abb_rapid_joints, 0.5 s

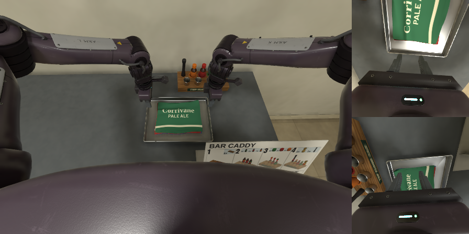R joints 95 30 -119 86 -65 6 56, 522 -168 148, 0 -1 -100, -100 0 0, 46. L joints 97 24 -121 87 -62 7 62, 517 130 148, 1 0 -100, -100 0 -1, 45. Torso joints 837. Base. Head 0 62. Camera 122 0 729, 47 0 -89, 0 -100 0
T_ROB_R: MoveAbsJ [95.4,29.6,-118.6,85.9,-64.6,5.9,56.5], vmax, fine, tool0;
T_ROB_R: g_MoveTo 45.6;
T_ROB_L: MoveAbsJ [96.8,24.4,-120.6,86.5,-62.2,7.2,62.5], vmax, fine, tool0;
T_ROB_L: g_MoveTo 45.3;
Set_torso [837.4];
Set_base [0.0,0.0,0.0];
Set_head [0.1,62.0];

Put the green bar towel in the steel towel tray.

T_ROB_R: MoveAbsJ [103.2,42.9,-119.2,102.4,-68.3,4.7,57.9], vmax, fine, tool0;
T_ROB_R: g_MoveTo 57.6;
T_ROB_L: MoveAbsJ [103.7,37.6,-119.6,104.1,-66.7,4.9,64.9], vmax, fine, tool0;
T_ROB_L: g_MoveTo 57.3;
Set_torso [835.9];
Set_base [-0.1,0.1,0.0];
Set_head [0.3,62.0];
